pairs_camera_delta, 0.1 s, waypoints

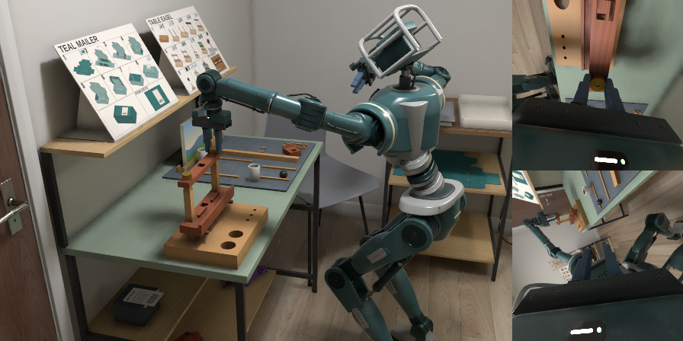R 394 -330 2162, -53 74 -42, 32 63 70, 24. L -130 -66 1652, 2 91 40, -90 -15 40, 26. Base. Camera 835, -3 -92 -39

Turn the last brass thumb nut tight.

R: position x=+0 y=+0 z=+0 rotation rx=+0.4 ry=+0.1 rz=-0.3 | L: position x=+1 y=-1 z=+1 rotation rx=+0.2 ry=+5.3 rz=+2.3 grip=-26 | base forward=+0 left=+0 turn_left=+0.0
